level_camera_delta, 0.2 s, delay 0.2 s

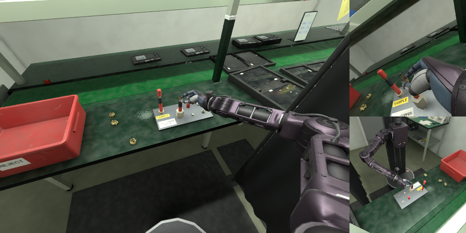R 28 403 491, -94 34 7, 8 0 100, 2, tips 11 31 102, 13 54 105, 6 38 53, -8 35 48, -18 35 43. Camera 1281, -1 72 69, 100 1 0

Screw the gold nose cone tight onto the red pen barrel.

R496501499500519500498t507523489i506467482m500500500r500501500l500500500
